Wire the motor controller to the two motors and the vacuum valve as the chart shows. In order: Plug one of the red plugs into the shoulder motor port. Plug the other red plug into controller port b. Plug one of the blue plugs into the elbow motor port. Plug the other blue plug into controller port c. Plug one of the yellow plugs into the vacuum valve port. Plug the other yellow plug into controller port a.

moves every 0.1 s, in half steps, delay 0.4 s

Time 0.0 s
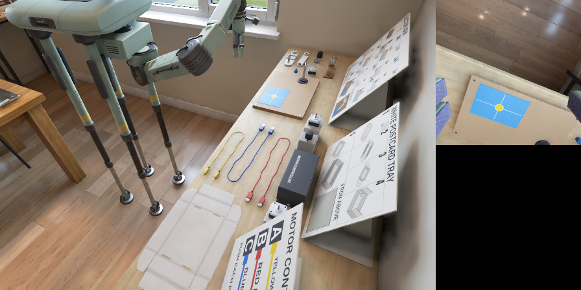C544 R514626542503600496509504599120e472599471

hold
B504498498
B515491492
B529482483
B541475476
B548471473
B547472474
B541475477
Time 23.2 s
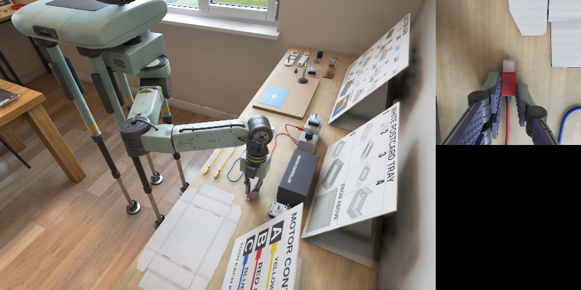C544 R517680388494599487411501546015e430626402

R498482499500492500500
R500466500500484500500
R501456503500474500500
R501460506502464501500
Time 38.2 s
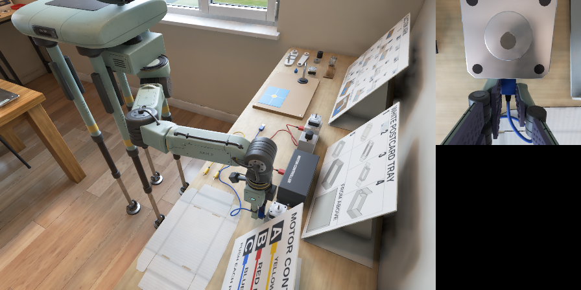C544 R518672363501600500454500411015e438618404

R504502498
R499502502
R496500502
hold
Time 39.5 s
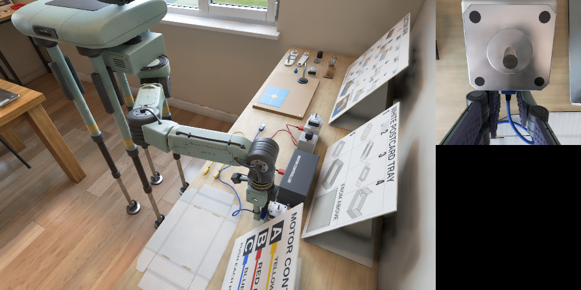C544 R519673363502600499453500411025e437618403

R471442514485492483500
R454450529480490477500e376468508
R451466551475488473500
R464484572475486473500
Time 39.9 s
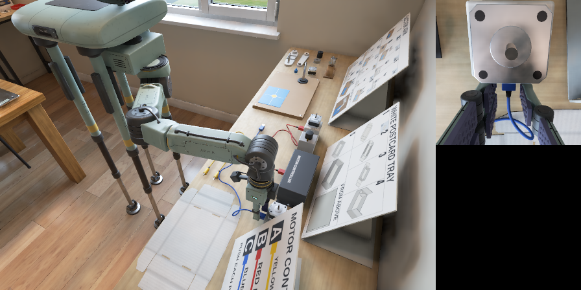C544 R519668363505600497455499411026e435616404

R483494585475486473500
R501496588475486476500e423498521
R511496587475486476500e443494520
R514498587474486478500
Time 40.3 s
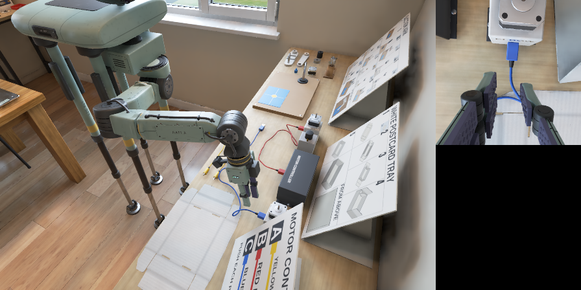C544 R510660373523595481461491408026e409611406

R516500588474486478500
R517500586473486479500
R518500587472484481500e491502503
R517498586470482484500e503496499
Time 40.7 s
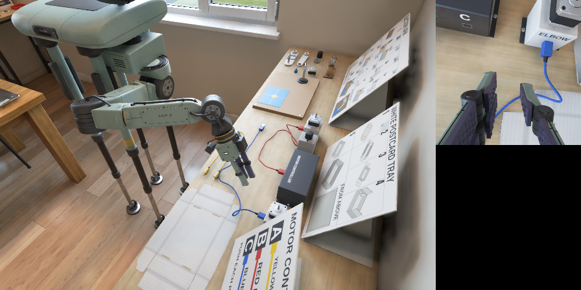C544 R511659391541584466468479408026e395610410

R518500584471478493500e521490495
R519500583477474502500e537478496
R522502582489474517500e551474489
R521502579499476526500e566490481
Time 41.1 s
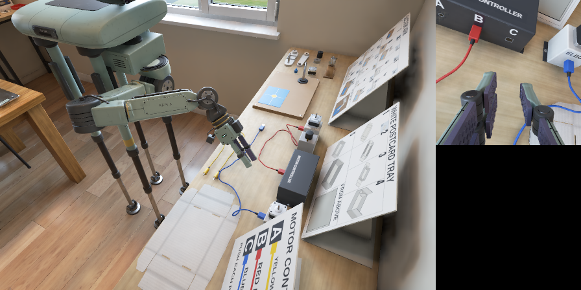C544 R515659409556569455474463411026e394611411

R523504581508478532500e577488482
R523506581512480532500e587500482
R524508579515482532500e594512482
R522510578518484531500e594510489
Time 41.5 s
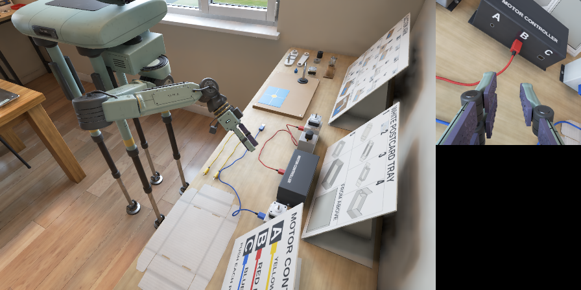C544 R519659426558570459494453412026e404607409

R523510576520484531500e590496498
R524508579520484531500
R523510576521484529500
R524512579521484529500
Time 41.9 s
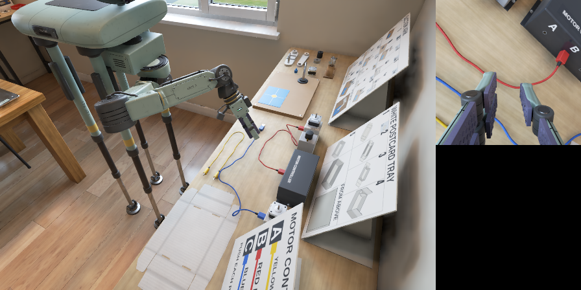C544 R523661443545585474515463408026e423608406

R523512576521486526500
R522510571520486523500e578512517
R517508557518490520500e560512514
R512506539513492513500e541508511
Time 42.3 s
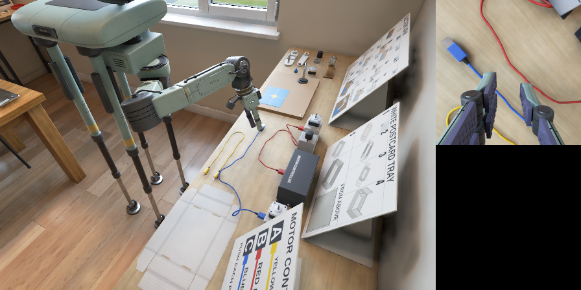C544 R528663459527596491532482407026e442608407

R506504523e523506506
hold
hold
hold
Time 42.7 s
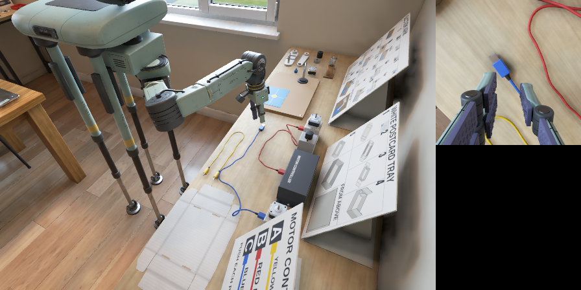C544 R532665471513599505541499409026e455610410

hold
R503500499500486500500
R504500498500470500500
R504500498502464501500
R504500498500462500500
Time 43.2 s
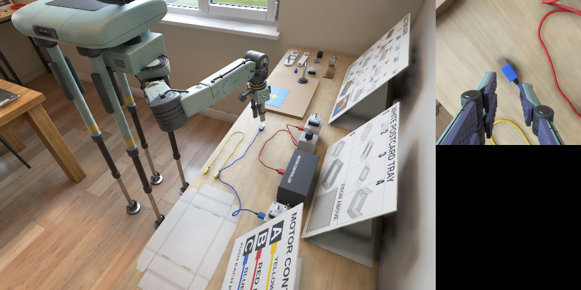C544 R532665472513599505541500409026e456610410

R504500498500462500500
R504500498500462500500e506512499
R504502498500464500500
R504500498500466500500
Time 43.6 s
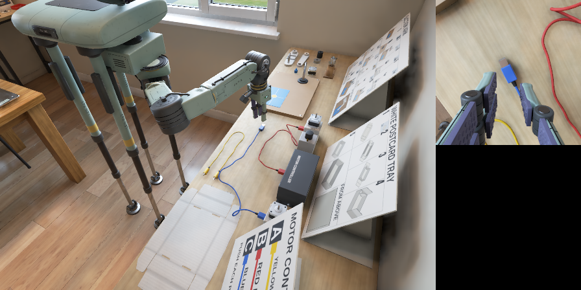C544 R533665472511599508558500419026e457614409

R504500498500472500500
R503500499500478500500
R502500501500488500500
hold
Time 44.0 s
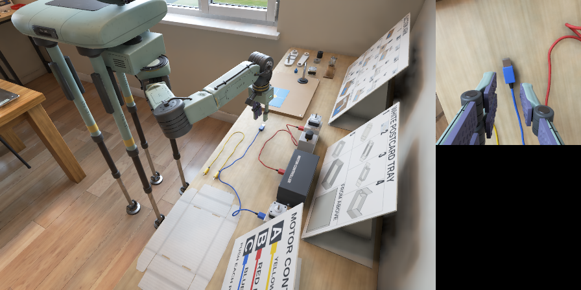C544 R534665471509599511578500437026e458617409

hold
hold
R498530496e495508497
R496558495500498500500e493524493
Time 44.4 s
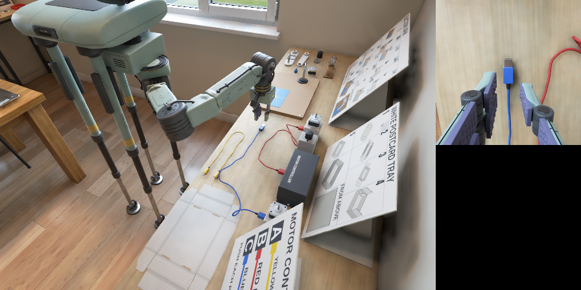C544 R534665471507599512585500448026e459619409

R496566495e493528493
R497554498e496526495
R498538499
R500528500
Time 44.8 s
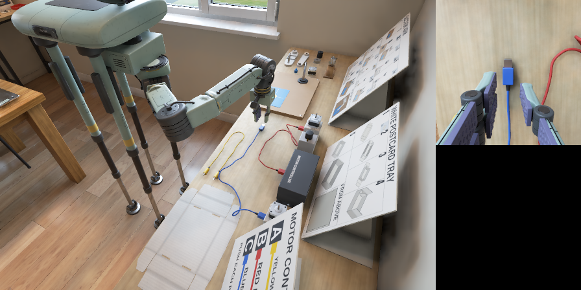C544 R534671470507599512586500448026e459621408

R500516500
hold
hold
R500502500500500500474
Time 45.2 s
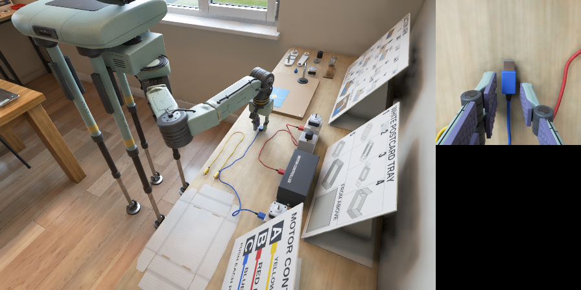C544 R534680470507599512586500449026e458626407

hold
hold
hold
hold
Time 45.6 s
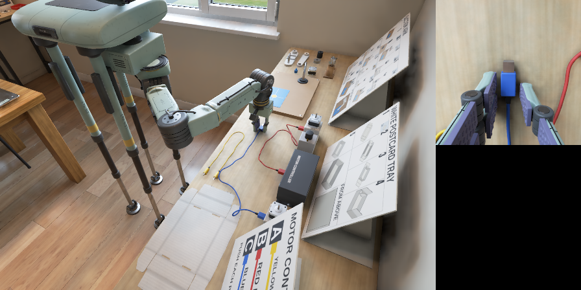C544 R534680470507599512586500449025e458626407

hold
hold
hold
R499476497500506500500
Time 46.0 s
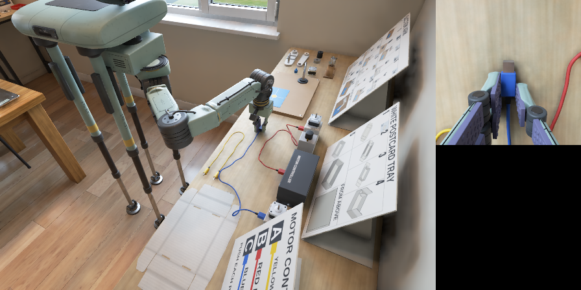C544 R534680470507599512586500449015e458626407

R499450494500516500500
R494432484498526499500
R489434471500534500500e472458498
R483448450500538500500e454462493
